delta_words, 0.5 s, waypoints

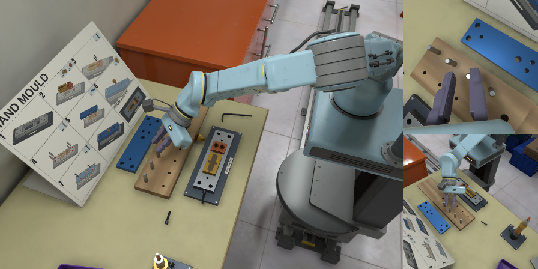R -125 700 529, -64 70 -31, -44 0 90, 21. Camera 1520, 0 79 62, 100 1 0

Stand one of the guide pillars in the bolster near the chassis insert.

R right 1 down 33 near 3 tipaway 0
